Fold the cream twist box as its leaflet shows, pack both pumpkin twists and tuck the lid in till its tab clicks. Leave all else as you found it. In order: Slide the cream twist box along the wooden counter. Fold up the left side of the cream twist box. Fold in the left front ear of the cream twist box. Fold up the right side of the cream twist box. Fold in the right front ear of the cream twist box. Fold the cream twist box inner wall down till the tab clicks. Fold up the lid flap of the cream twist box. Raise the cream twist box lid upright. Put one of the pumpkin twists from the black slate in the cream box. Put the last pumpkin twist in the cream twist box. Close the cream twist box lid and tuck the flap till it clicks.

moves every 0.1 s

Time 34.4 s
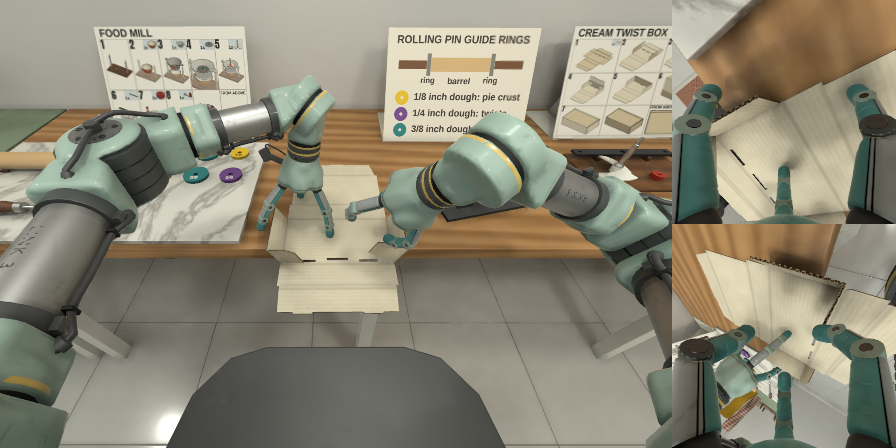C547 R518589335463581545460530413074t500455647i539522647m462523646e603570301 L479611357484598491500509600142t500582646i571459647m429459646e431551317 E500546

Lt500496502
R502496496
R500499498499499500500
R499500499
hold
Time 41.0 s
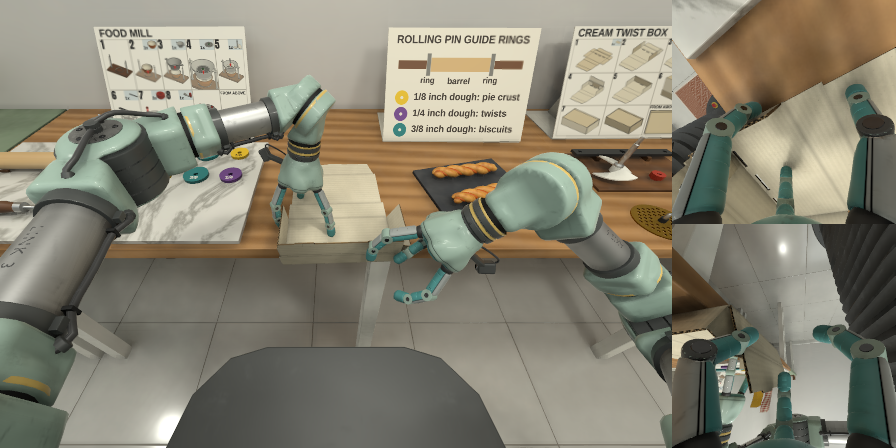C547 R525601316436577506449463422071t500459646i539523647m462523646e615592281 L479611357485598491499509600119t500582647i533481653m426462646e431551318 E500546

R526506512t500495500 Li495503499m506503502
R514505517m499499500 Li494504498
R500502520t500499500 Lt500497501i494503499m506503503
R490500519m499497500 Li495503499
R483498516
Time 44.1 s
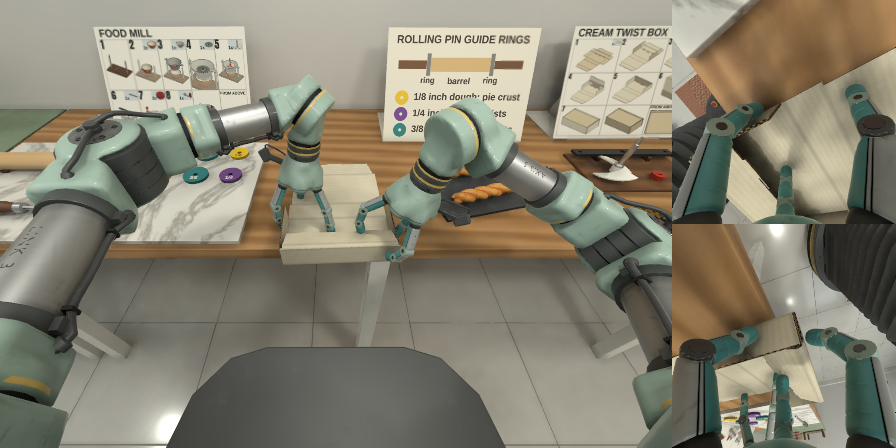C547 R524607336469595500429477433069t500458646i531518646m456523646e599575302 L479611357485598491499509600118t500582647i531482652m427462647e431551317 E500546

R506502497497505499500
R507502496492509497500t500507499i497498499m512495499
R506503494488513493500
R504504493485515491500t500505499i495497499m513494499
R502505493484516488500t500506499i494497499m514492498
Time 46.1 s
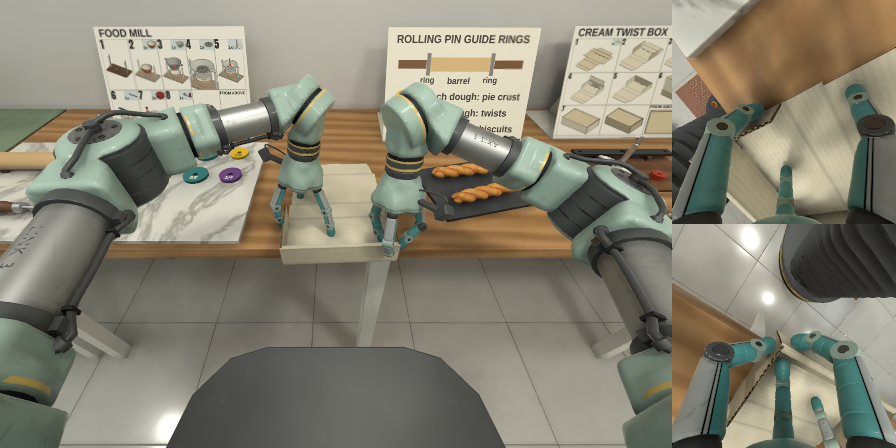C547 R526607333497597476401494488021t500481643i518507643m484508642e587564310 L479610357485598490499510600117t500582647i531482652m427462647e431551317 E500546

Ri479492489m511497495
Rt500513493i479491488m512497495
Rt500514493i478490487m512496495
Rt501515492i477489486m513496494
Rt501515492i476489485
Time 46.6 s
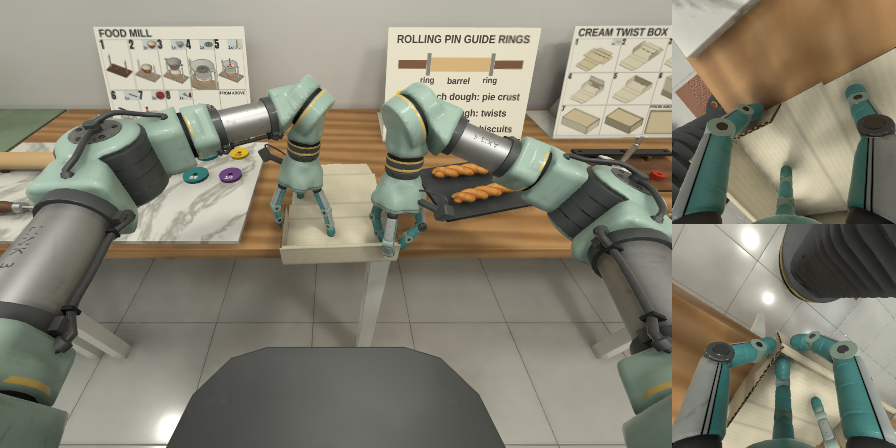C547 R526607333497597476401494488019t500482643i518506643m486507642e587564310 L479610357485598490499510600117t500582647i530483652m427462647e431551317 E500546

Rt501516491i476488484m513496493
Rt501516491i475488484m514496493
hold
hold
hold
Rt501516491i476487484
hold
hold
Ri479489487m508498501
hold
hold
Rt500517491
Rm507499499
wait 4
R497499498
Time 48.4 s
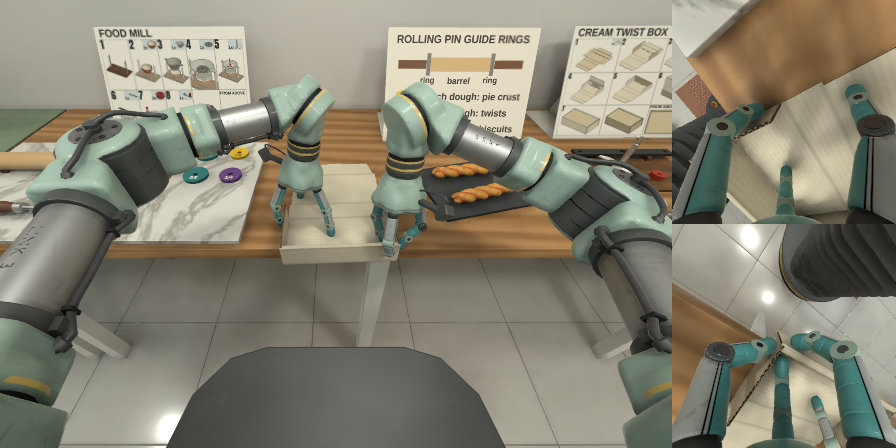C547 R526607333497597477401494489020t500482643i518506644m485505645e587564310 L479610357485598490499510600117t500582647i530483652m427462647e431551317 E500546

R497497497
hold
R497497498
hold
hold
hold
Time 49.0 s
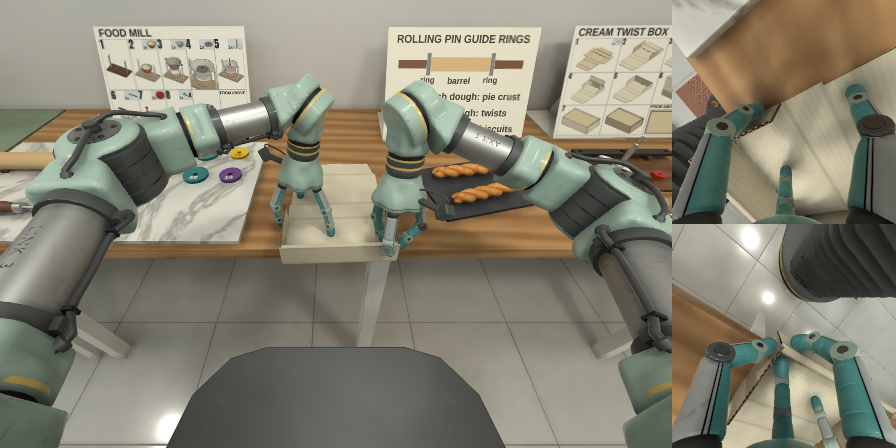C547 R526606333497597476401494488019t500483643i518507644m484506645e587563310 L479610357485598490499510600117t500581647i531483652m427461647e430551317 E500546

R498500499m508499498 Lt500498501i497501500m504503502
R499500499500500500500 L499507496t500499500i499500500m501501501
Rm507499499 L501499497499499503500t500501500i501500500m499500500
L502489498499497503500t500502500i502499500m501500500
L502475498t500502500i503498499m501500500
L501463498i504497499
L501468497i510493495m500499500
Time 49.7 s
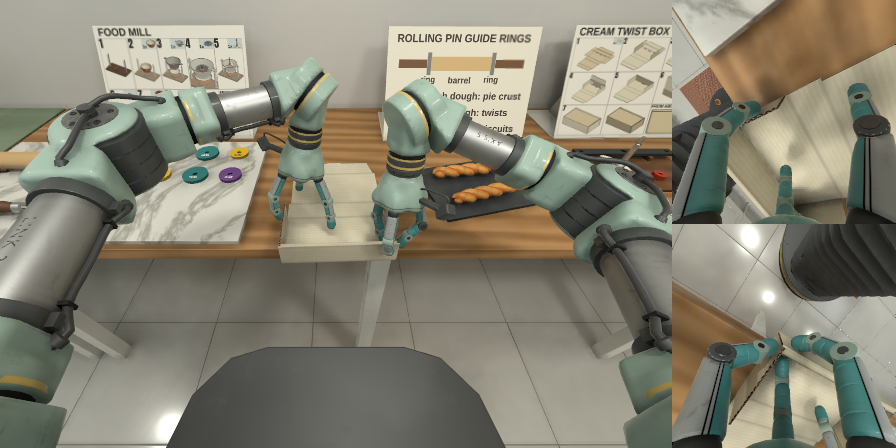C548 R526606333497597477401494489019t500484643i517508644m483506647e588563309 L479603357483598489496510599122t500584647i535480652m428461647e432546317 E500546

L500480496t500499500i518488493m501498500
R499502497 L500494497t500498500i520488495
Li520488498
Li519489500
Li516491500
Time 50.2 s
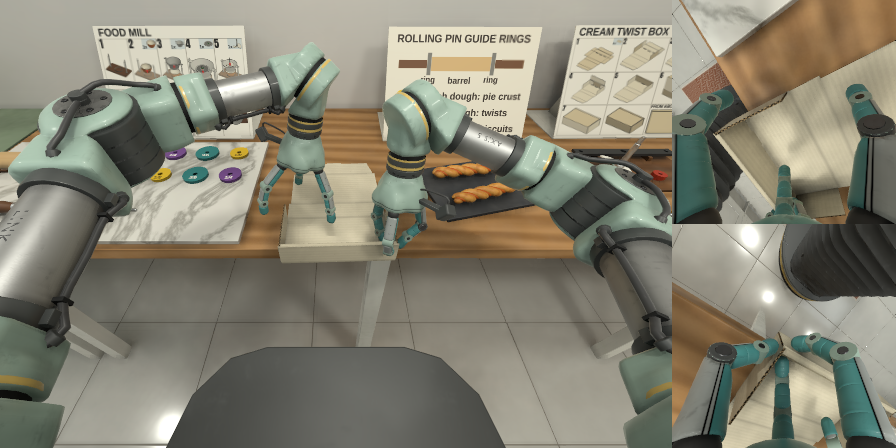C547 R526606333497597477401494489019t500485642i517508644m483507647e588563309 L479600357483598489496511599142t500582647i564463647m429460647e433542317 E500546

Li511494500
L499499496t500495500i495503500m504501500
L497488491501500499500t500487500i489506500m511505499e504502501
L496477484502501497500
L499476474503501493500t500490499i491505499m508505499
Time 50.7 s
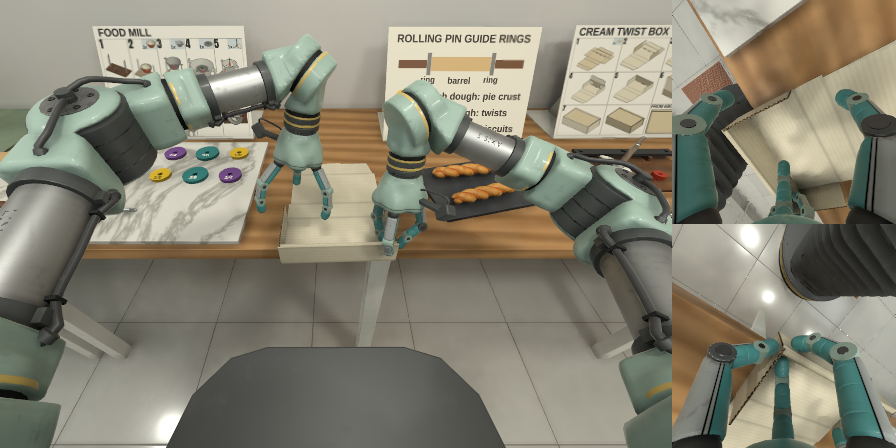C547 R526606333497597477401494489019t500485642i517508644m483507647e588564309 L479595354484598490497509600123t500570647i559466647m439465647e431541316 E500546

L505484465504500489500t500494500i491506500m509505500
L510495459504500485500t500495500i490506500m510506500
L513501457505500484500t500495500i490506500m510506500
L514503457505500483500t500493500i496502500m510506500
L514505458505499483500t500492500i496502500m504502500
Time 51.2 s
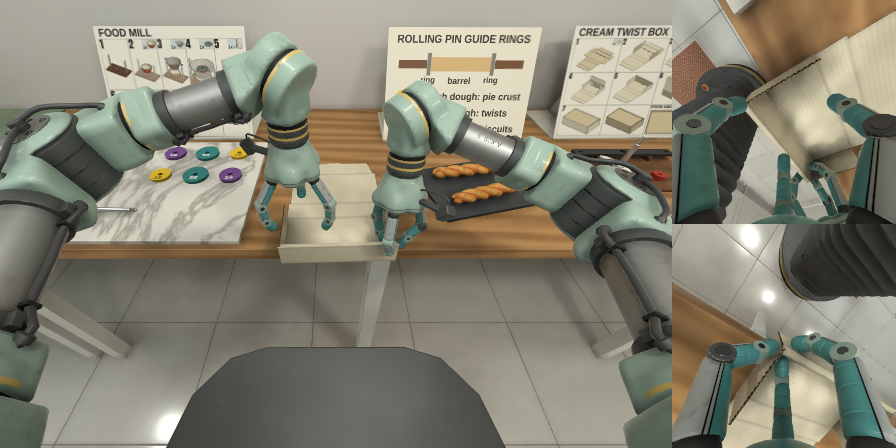C547 R526606333497597477401494489019t500485642i517508644m483507647e588564309 L483593340503600497498503600097t500560647i547473647m453473647e418548314 E500546

L513513462504499485500t500492500i497502500m504502500
L511521468503500487500t500492500m503502500
L507530478t500497500i491505499m510506499
L504534488t500501500i499500500m501501500
L501537495t500498500e501534496
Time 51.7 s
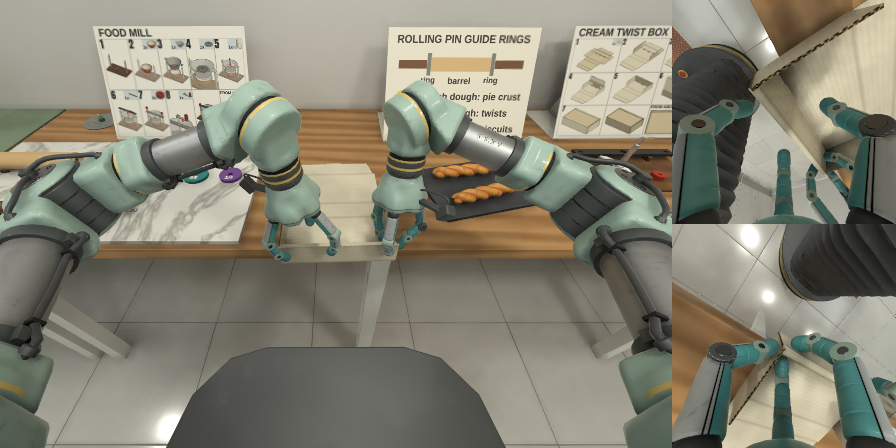C547 R526606333497597477401494489019t500485642i517508644m483507647e588564309 L487602330517599501498500600084t500554647i542476646m459476646e412562311 E500546

L501536498
L500527498
L500516498i501500500
hold
hold
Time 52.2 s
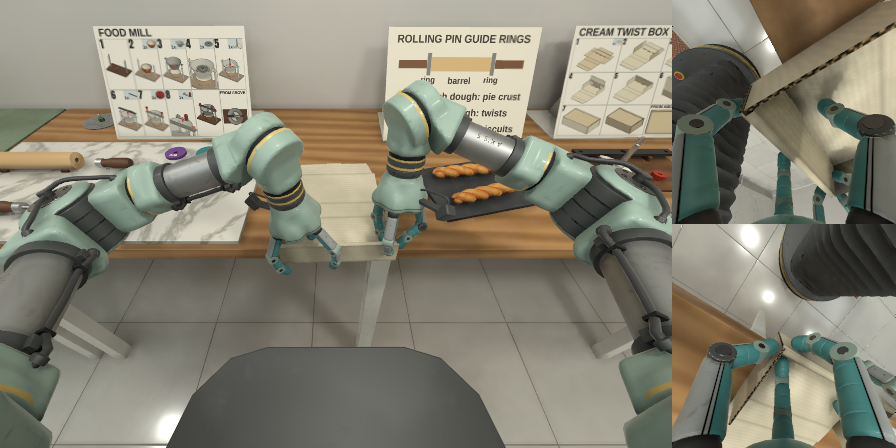C547 R526606333497597477401494489019t500485642i517508644m483507647e588564309 L487611330517599501498500600086t500551647i544475647m456475647e411570310 E500546

hold
hold
Lt500481500i488507500m512507500
Lt500491504i490506501m511506501
Lt500485501i490506501m510506501
Lt500483499i490505500m510506500
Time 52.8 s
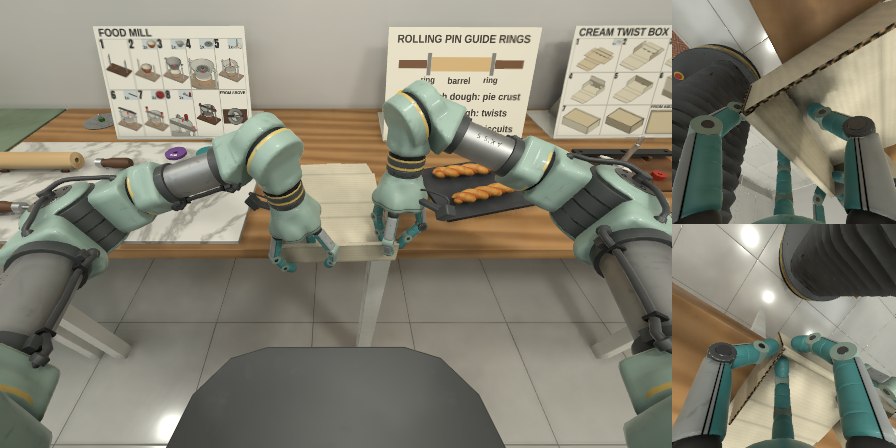C547 R526606333497597477401494489019t500485642i517508644m483507647e588564309 L487611330517599501498500600060t500536649i534481648m466481648e411570310 E500546

Lt500480497i490506500m510506500
Lt500482497i489506500m511506500
Lt500482496i491505499m509505499
Lt500483495i489507498m509505498
Lt500483495i490509497m510508497
